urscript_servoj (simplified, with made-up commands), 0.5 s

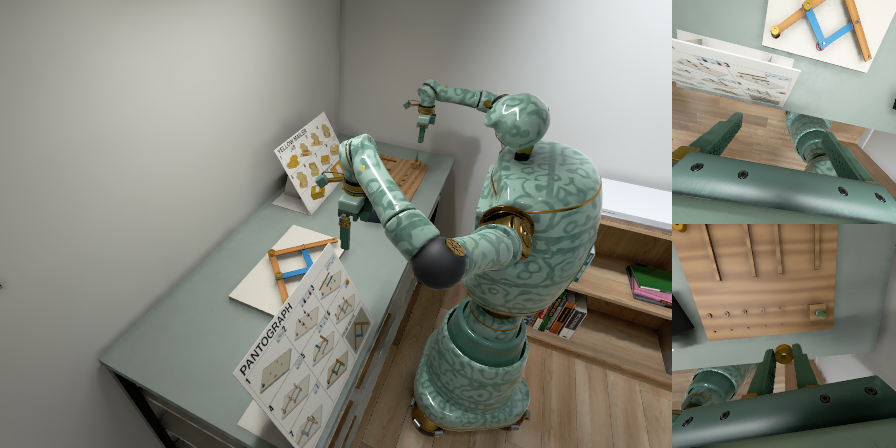R joints 124 76 -109 88 -123 115 -35, 466 -517 206, 1 -1 -100, 13 -99 1, 24. L joints 151 64 -117 108 162 -129 88, 417 342 344, 0 0 -100, 0 -100 0, 110. Torso joints 281. Base. Camera 158 1006 937, 33 -70 -63, -90 -43 1
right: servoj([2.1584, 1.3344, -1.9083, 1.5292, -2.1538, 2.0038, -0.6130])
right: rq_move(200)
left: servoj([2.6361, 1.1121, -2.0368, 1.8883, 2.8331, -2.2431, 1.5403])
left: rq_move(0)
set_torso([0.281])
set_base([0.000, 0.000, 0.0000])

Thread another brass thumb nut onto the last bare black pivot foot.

right: servoj([2.3673, 1.1228, -1.9125, 1.6209, -2.0966, 2.2267, -0.5930])
right: rq_move(255)
left: servoj([2.6524, 1.1108, -2.0383, 1.8856, 2.8491, -2.2553, 1.5479])
set_torso([0.277])
